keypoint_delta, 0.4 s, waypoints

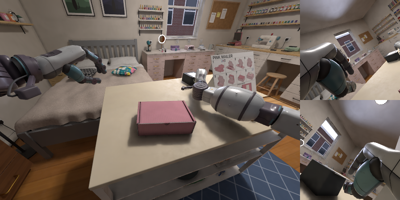R 381 296 744, 38 50 78, 23 -86 45, 13, tips 22 35 153, 23 82 155, 8 55 93. L -200 138 380, 29 71 64, -30 71 -64, 21, tips 21 -38 153, 30 -79 155, 6 -79 154. Base. Head 4 34. Camera 1180, 0 56 83, 100 0 0

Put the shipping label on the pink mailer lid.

R507505509498503499499496503t500500500i500500500m500500500 L499501501500498500500498500t500500500i500500500m500500500 B500500500 E499500
